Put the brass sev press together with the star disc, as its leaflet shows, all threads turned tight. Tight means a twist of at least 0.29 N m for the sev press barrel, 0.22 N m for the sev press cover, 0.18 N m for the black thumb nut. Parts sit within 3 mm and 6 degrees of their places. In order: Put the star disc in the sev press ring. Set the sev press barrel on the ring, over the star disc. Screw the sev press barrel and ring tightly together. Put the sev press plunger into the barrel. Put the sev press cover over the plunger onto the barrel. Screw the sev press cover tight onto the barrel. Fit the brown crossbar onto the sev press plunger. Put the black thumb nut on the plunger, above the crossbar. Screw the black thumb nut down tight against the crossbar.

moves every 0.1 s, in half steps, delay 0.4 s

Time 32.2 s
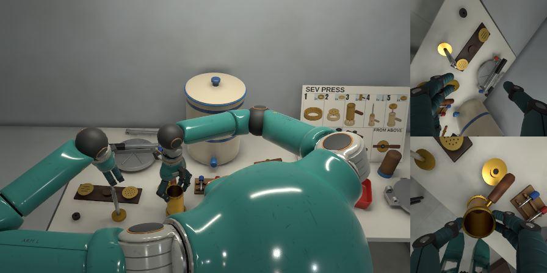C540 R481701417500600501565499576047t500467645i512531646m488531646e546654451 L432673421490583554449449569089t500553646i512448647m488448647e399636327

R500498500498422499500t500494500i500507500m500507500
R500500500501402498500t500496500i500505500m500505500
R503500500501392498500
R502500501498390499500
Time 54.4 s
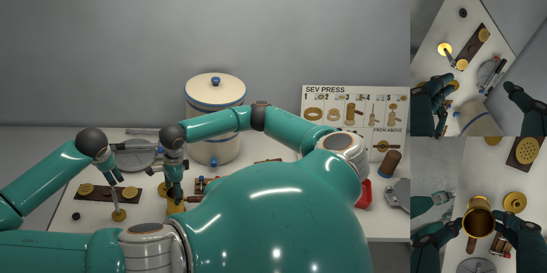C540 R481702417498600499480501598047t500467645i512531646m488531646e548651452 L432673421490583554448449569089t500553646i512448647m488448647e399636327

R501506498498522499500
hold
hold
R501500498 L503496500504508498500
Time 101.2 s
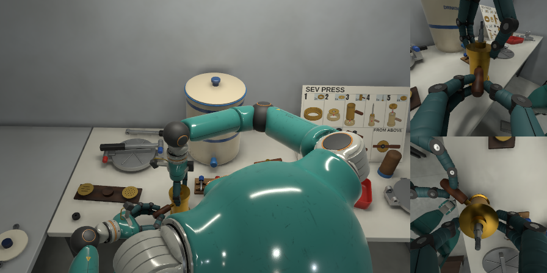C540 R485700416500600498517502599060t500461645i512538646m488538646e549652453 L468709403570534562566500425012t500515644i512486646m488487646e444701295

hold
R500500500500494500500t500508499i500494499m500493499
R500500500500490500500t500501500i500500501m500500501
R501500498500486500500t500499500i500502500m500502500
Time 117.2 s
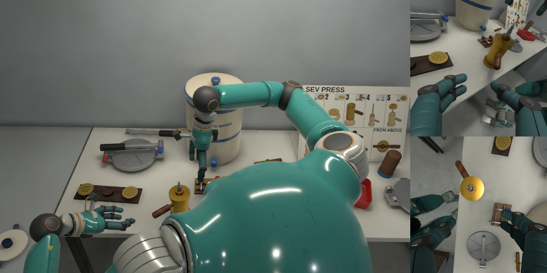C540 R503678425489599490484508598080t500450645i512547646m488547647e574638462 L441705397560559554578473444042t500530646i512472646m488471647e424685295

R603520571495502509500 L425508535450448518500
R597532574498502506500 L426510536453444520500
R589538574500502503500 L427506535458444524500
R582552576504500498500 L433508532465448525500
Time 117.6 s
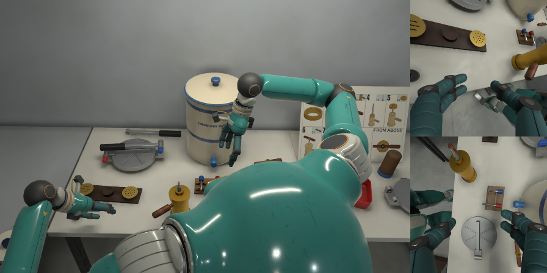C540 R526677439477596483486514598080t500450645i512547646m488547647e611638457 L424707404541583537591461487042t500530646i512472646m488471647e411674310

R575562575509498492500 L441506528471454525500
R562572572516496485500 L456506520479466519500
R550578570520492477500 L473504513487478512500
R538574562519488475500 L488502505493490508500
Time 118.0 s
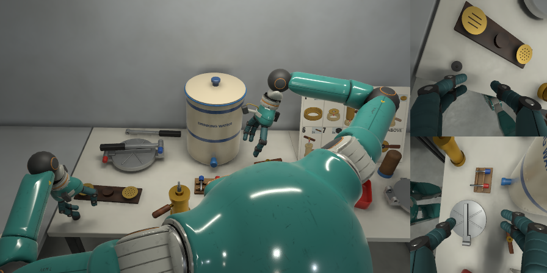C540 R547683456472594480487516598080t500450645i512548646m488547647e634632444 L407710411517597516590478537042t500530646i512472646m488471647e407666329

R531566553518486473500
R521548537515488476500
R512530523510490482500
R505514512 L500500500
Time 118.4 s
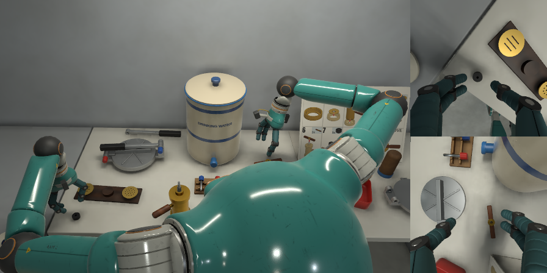C540 R561699472482598489484508598080t500450645i512548646m488547647e636635442 L397711415501600500579499562042t500530646i512472646m488471647e408662342

R500504503503498497500
hold
hold
hold
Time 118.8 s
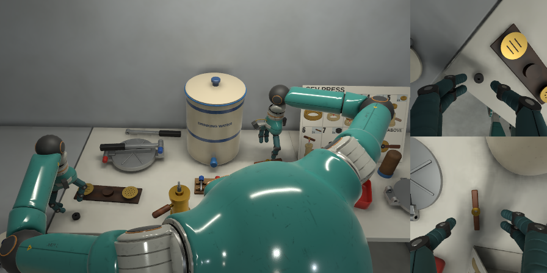C540 R567710482499600499476501597080t500450645i512548646m488547647e631641446 L396711415500600500578500563042t500530646i512472646m488471647e408662342

L501508498
L504516495
L507526492
L508534491
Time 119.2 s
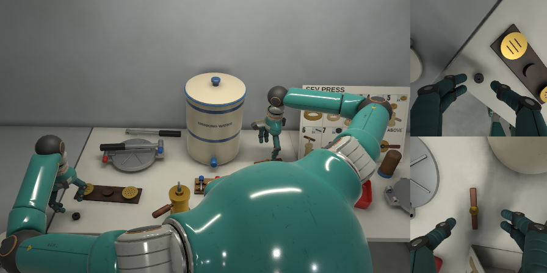C540 R567710482500600500475500597080t500450645i512548646m488547647e631641446 L396711415500600500578500563042t500530646i512472646m488471647e408662342

L508538491
L505534494e509522492
L503530497
L501524498
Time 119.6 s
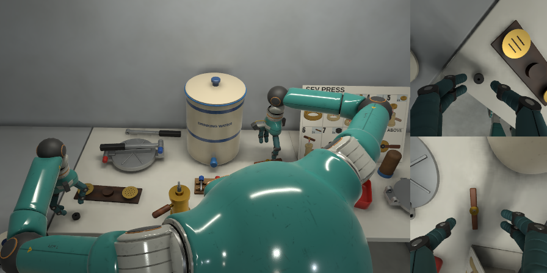C540 R567710482500600500475500597080t500450645i512548646m488547647e631641446 L397714414500600500578500563042t500530646i512472646m488471647e408664341

L500518500
L500512500
hold
hold
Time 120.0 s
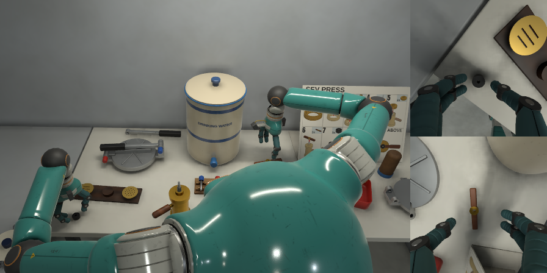C540 R567710482500600500475500597080t500450645i512548646m488547647e631641446 L398722413500600500578500563042t500530646i512472646m488471647e410668339

hold
hold
hold
hold
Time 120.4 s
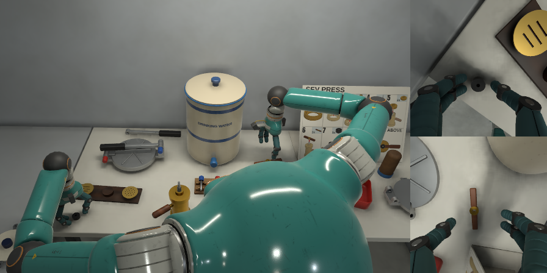C540 R567710482500600500475500597080t500450645i512548646m488547647e631641446 L398725413500600500578500563042t500530646i512472646m488471647e410669339

hold
Lt500495500i500504500m500505500
L497500500
Lt500494500i500504500m500505500
Lt500494500i500504500m500505500
Lt500494500i500504500m500505500
Lt500494500i500504500m500505500
Lt500494500i500504500m500505500
Lt500494500i500504500m500505500
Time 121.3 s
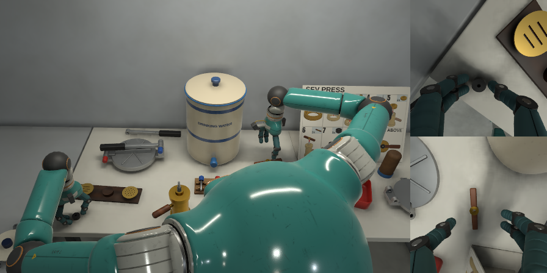C540 R567710482500600500475500597080t500450645i512548646m488547647e631641446 L398725413500600500578500563032t500525646i512475646m488476647e410669339

Lt500499500i500504501m500501500
Li500504500
Lt500497499i500501500m500503499
Lt500492497i500503498m500507498
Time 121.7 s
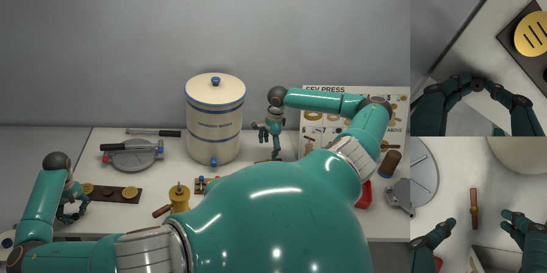C540 R567710482500600500475500597080t500450645i512548646m488547647e631641446 L398724413500600500578500563020t500518646i512480646m488481647e410669339

Lt500487495i500506497m500510497
Lt500485494i500509497m500512496
Li500509497
hold
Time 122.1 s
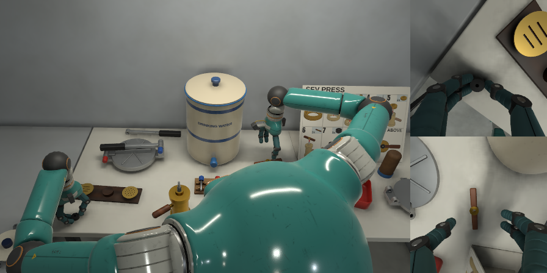C540 R567710482500600500475500597080t500450645i512548646m488547647e631641446 L398724413500600500578500563019t500518646i512482647m488481647e410669339

R500502500t500506500i500496500m500496500 Lm500512496
R500508497500502500500t500514500i500488500m500488500
R502516494i500488500m500488500
R505526491500504500500t500512500i500488500m500488500
R506534490500504500500t500503500i500497500m500497500
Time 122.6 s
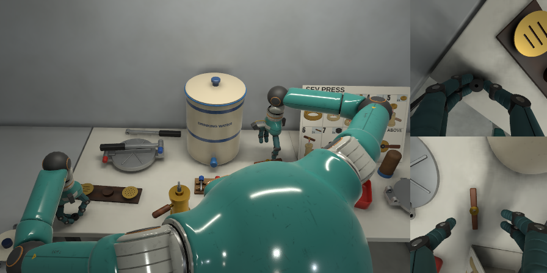C540 R567710482500600500475500597080t500450645i512548646m488547647e631641446 L398725413500600500578500563016t500515645i512482646m488482647e410669339

R504538490500504500500t500514497i500489498m500489498
R501536493t500501500i500499500m500499500
R503532497t500513497i500490498m500489498
R500526500t500497502i500500501m500500501
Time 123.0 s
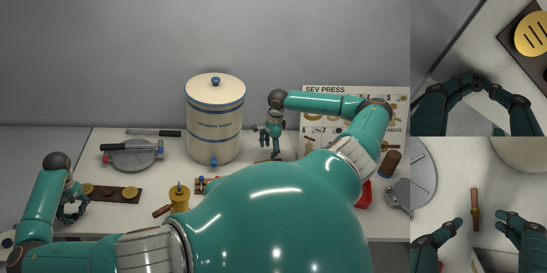C540 R567714481500600500477500597055t500464645i512536646m488536647e631643445 L398725413500600500578500563016t500515645i512482646m488482647e410669339

R500518500
R500510500t500494502
R500504500
R500502500
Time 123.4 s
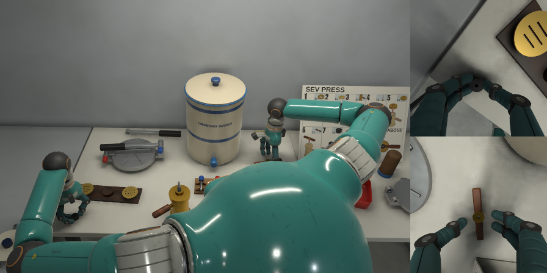C540 R568721479500600500479500598041t500472644i512530646m488529646e631646445 L398725413500600500578500563016t500515645i512482646m488482647e410669339

hold
hold
hold
hold
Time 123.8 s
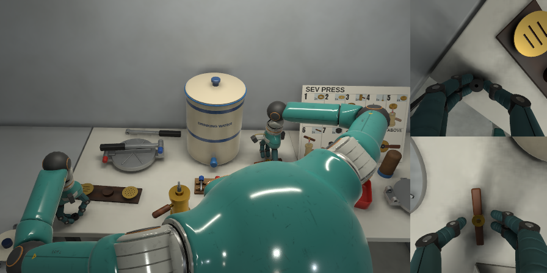C540 R568724479500600500479500598043t500469646i512530647m488529647e631648445 L398725413500600500578500563016t500515645i512482646m488482647e410669339

hold
R501502498t500505500i500495500m500495500
hold
R500502500t500505500i500495500m500495500
Rt500505500i500495500m500495500
Rt500505500i500495500m500495500
Rt500505500i500495500m500495500
Rt500505500i500495500m500495500
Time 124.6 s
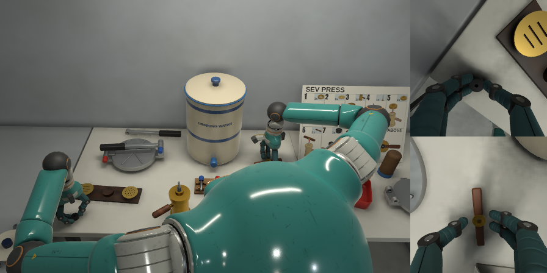C540 R568724479500600500479500598035t500473646i512526647m488526647e631648444 L398725413500600500578500563016t500515645i512482646m488482647e410669339

Rt500505500i500495500m500495500
Rt500505500i500495500m500495500
Rt500505500i500495500m500495500
Rt500502499i500499499m500499499
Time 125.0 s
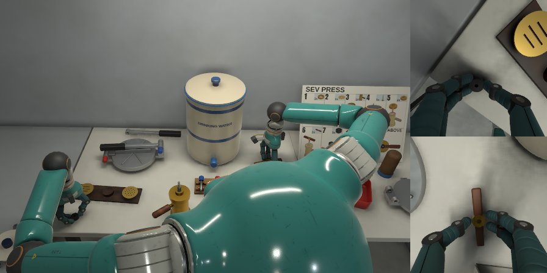C540 R568724479500600500479500598024t500479646i512520647m488520647e631648444 L398725413500600500578500563016t500515645i512482646m488482647e410669339

Rt500507497i500496498m500495498
Rt500513494i500491496m500491496
Rt500516493i500488496m500488495
Lt500488495m500513495
Rt500514494m500488496
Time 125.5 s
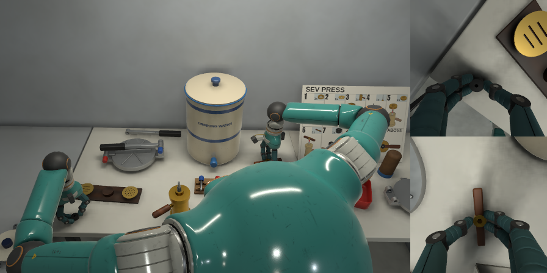C540 R568724479500600500479500598018t500482646i512517647m488517647e631648444 L398725413500600500578500563016t500515645i512482646m488482647e410669339

hold
R500494500t500512496i500491497m500490497 L500496500
R500484500t500510496i500493497m500492497 L500492500
R497466497500496500500 L500480500
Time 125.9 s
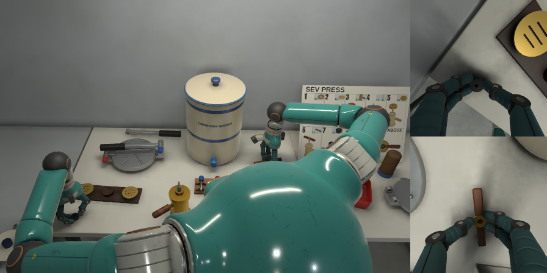C540 R568724479500600500479500598015t500484645i512516646m488516646e631648444 L398725413500600500578500563016t500515645i512482646m488482647e410669339

R489452491500490500500 L503470500
R473436479500474500500i500493498 L513460506
R452428467500454500500 L524458512
R431432451498434499500 L534462519
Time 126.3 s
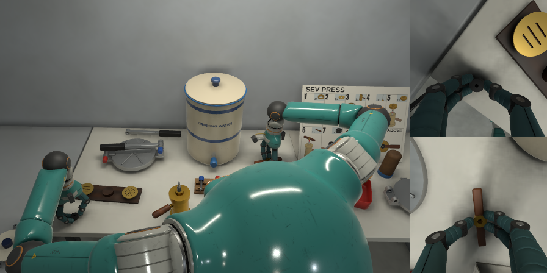C540 R568723479500600500479500598016t500483645i512516646m488517646e631647444 L398724413500600500578500563016t500516645i512482646m488482647e410668339

R416438438498418499500 L543472521
R409444431498408499500 L538482520
R406448429498406499500e424504542 L527490515e497486513
R403452429500406500500 L513496509501500498500e493484505
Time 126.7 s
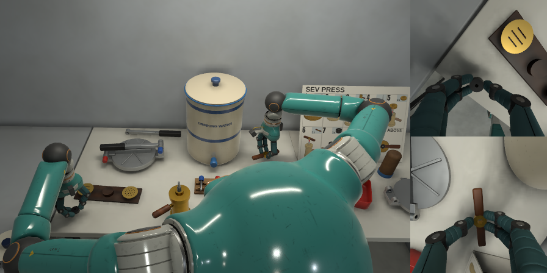C540 R562710475500600501459499591016t500483645i512516646m488517646e630642446 L401716414500600500578500563016t500516645i512482646m488482647e409666341

R401452428500404500500i500492497m500491497 L503498503
R401456425498402499500e389490536
R401458425498400499500e382474530
R400460426498400499500e381456521
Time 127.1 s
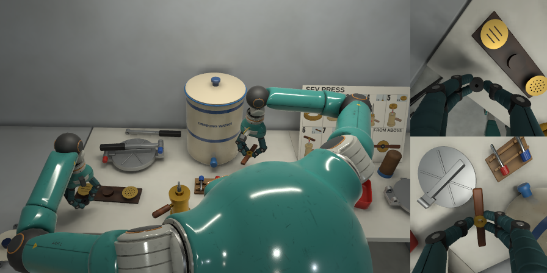C540 R543697460500600500411500546016t500484645i512516646m488517646e617643454 L409711418500600500578501562016t500516645i512482646m488482647e409664345

R398464425500400500500e375458510
R400468424500400500500e377460499
R401472425498400499500e377460489
R409478431500408500500e389472478
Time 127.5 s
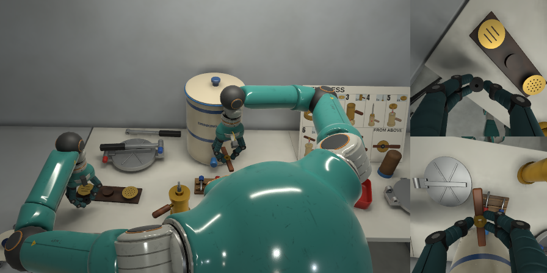C540 R522687443500600500404501473016t500483645i512516646m488517646e592641462 L409711419500600500578500563016t500516645i512482646m488482647e409663345

R421492439497420500500e406492474
R443498456499442502500
R464504471500462500500
R482502487500480500500
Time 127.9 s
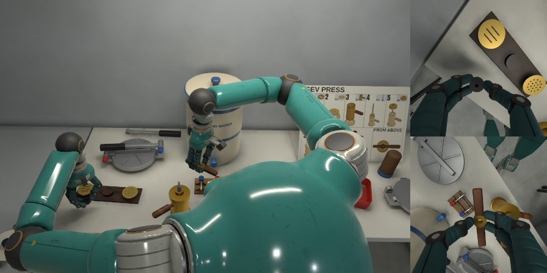C540 R500680427501600501449501414016t500483645i512516646m488517646e564631461 L409711419500600500578500563016t500516645i512482646m488482647e409663345

Lt500488496i500510497
hold
hold
hold
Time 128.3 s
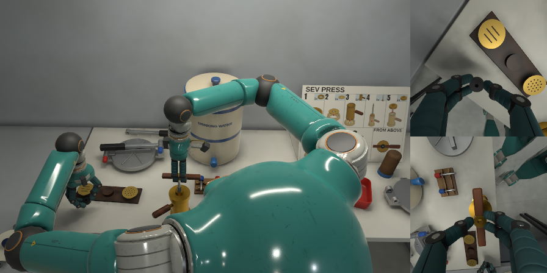C540 R487679416501600500494500400016t500483645i512516646m488517646e548630456 L409711419500600500578500563016t500516645i512482646m488482647e409663345

hold
hold
R499504502t500511496i500491497m500490497
R497508503499500502500
